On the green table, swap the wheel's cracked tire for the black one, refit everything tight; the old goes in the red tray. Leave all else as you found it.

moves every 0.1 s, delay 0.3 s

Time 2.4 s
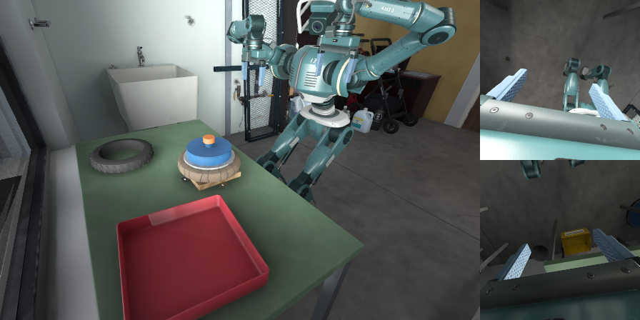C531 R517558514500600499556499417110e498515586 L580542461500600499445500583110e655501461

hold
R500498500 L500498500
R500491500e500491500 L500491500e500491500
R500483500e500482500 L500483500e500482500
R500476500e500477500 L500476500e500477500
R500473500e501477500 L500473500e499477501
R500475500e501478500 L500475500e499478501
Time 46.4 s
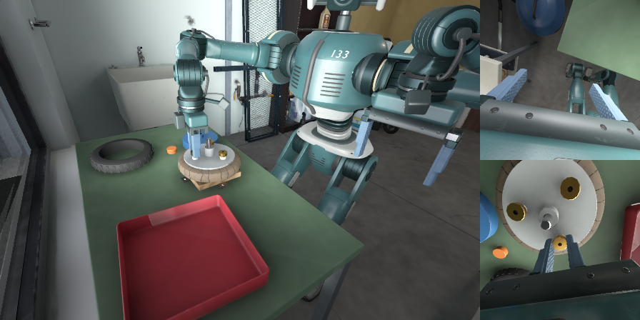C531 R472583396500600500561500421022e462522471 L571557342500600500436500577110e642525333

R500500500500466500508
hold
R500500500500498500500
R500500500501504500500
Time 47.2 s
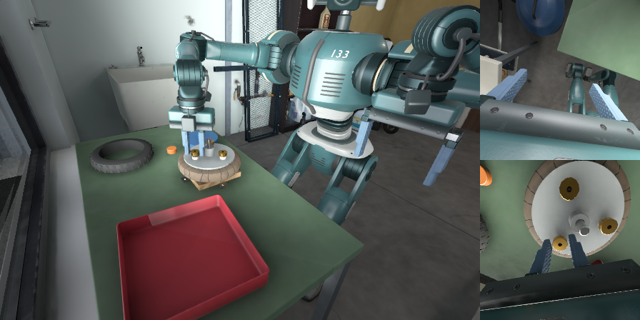C531 R472583396500600500599500486030e462522470 L571557342500600500436500577110e642525333

R500500500500556500500
R500500500500557500500
R500500500500556500500
R500500500500557500500
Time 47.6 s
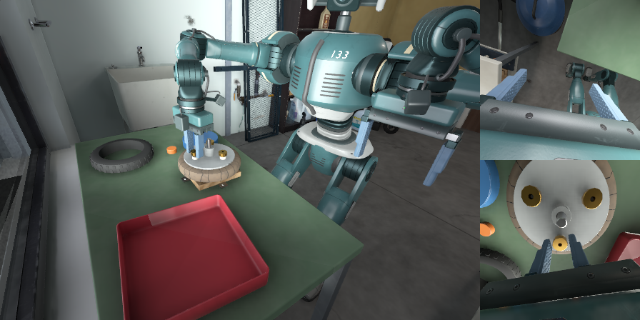C531 R472583396500600500559500420030e463520470 L572557342500600500436500577110e642525333

R500500500500557501500e501493500
R500500500500557501500
R501499500499556501500
R500500500499556500500
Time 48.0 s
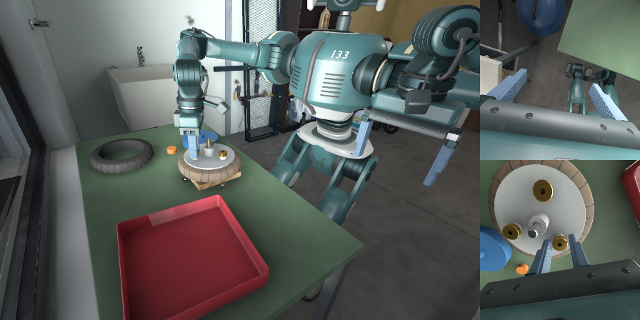C531 R472583396500600500480500402030e463519470 L571557342500600500436500577110e642525333

R500500500500556500500
R500500500500556500500e501495499
R500500500500556501500
R500500500500556501500
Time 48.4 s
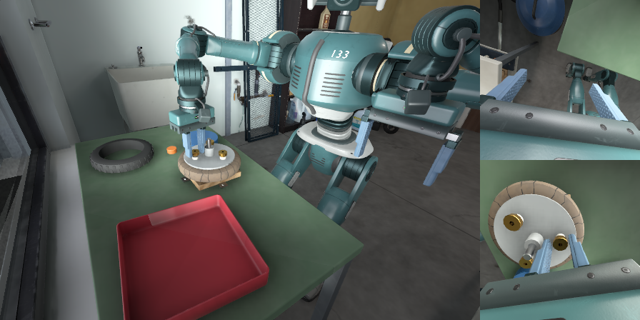C531 R472583396500600500414500449030e463518470 L571557342500600500436500577110e642525333

R500500500500557500500e502493499
R500500500500557500500
R500500500500557501500
R500500500500556501500
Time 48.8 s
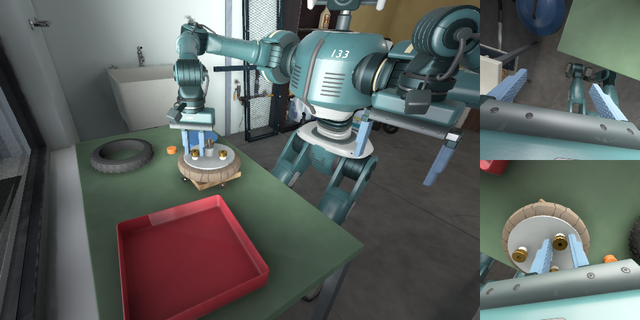C531 R472583396500600500404500529030e464515470 L571557342500600500436500577110e642525333

R500500500500557500500
R500500500499557500500
R499500500500556501500e503490498
R500500501500556501500
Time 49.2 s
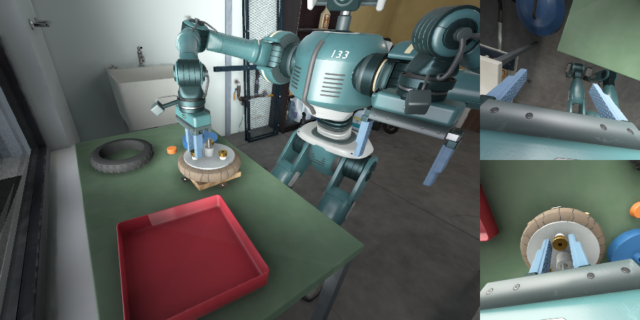C531 R472583396500600500457500590030e464513469 L571557342500600500436500577110e642525333

R500499500500557500500
R500500500500556500500
R500500500500557500500
R500500500500553500500
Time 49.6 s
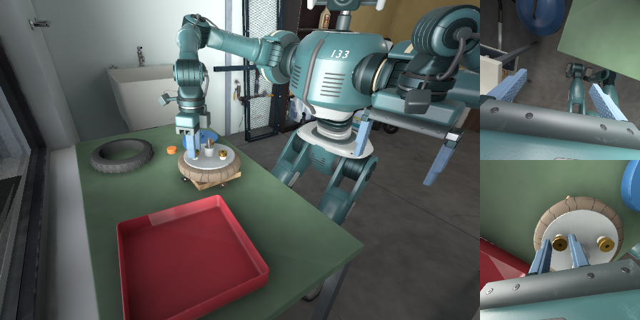C531 R472583396500600500538500593030e465509469 L571557342500600500436500577110e642525333

R500500500500533500500
hold
R500500500500502500500
R500500500500500500493
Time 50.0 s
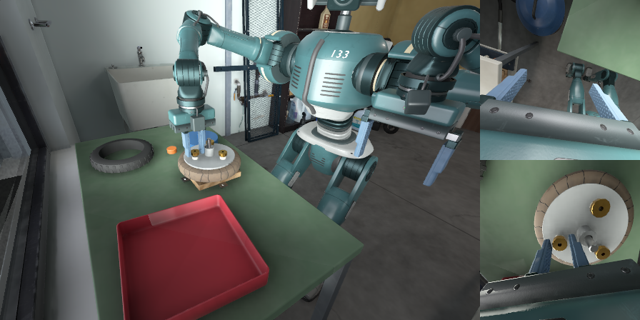C531 R472583396500600500592500540030e466507468 L571557342500600500436500577110e642525333

hold
hold
hold
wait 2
R500500500500500500493
